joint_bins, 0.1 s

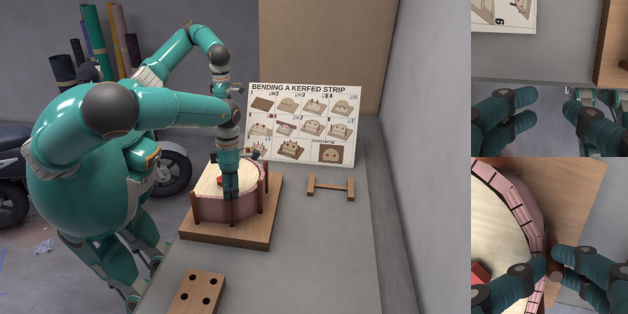R joints 138 50 -112 105 120 -67 138, 446 -80 165, -1 -4 -100, 35 -93 3, 4, tips 0 -10 145, 12 10 146, -12 14 146. L joints 140 103 -109 137 111 -85 147, 322 294 200, 0 0 -100, 1 -100 0, 21, tips 0 20 146, 12 -18 147, -12 -18 147. Torso joints 441. Base. Camera 675 -774 739, -24 81 -53, 97 25 -6

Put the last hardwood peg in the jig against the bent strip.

128 128 128 128 128 128 128 0 128 128 128 128 128 128 128 128 128 128 128 128 128 128 128 128 42 128 128 128 128 128 128 128 128 128 128 128 128 128
